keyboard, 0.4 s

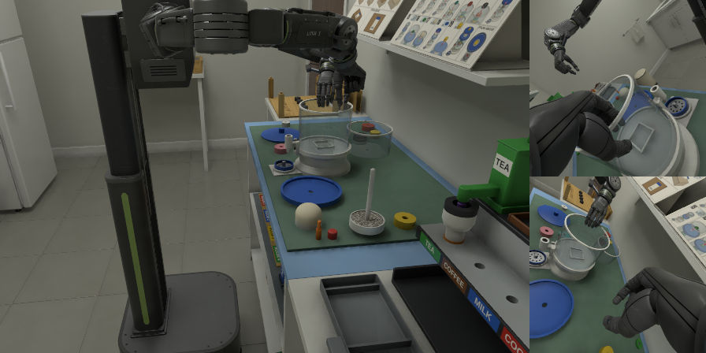R 198 272 1010, 0 100 0, 56 0 83, 11, tips 13 23 104, 13 56 105, 5 36 63, -8 34 55, -18 33 50. L 197 389 1397, -3 96 -27, 23 27 93, 20, tips 12 -23 104, 18 -56 105, 4 -55 105, -10 -56 102, -23 -58 92. Base. Camera 603, 0 43 90, 100 1 0

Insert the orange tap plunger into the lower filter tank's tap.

R> x1 L> a11 r41 w20 i3 q12
